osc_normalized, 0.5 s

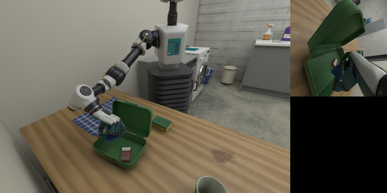R 570 -419 64, 40 -4 -91, 10 100 0, 26, tips 15 19 107, 17 74 107, 6 45 63, -10 43 55, -22 42 51. Camera 985 -318 486, -87 10 -48, 14 99 -4

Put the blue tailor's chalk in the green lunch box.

[0.002, 0.003, -0.207, 0.000, 0.000, 0.000, 0.79, 0.000, 0.000, 0.000, 0.000, 0.000, 0.000, 0.000, 0.000, 0.000, 0.000, 0.000, 0.000, 0.000, 0.000, 0.000]
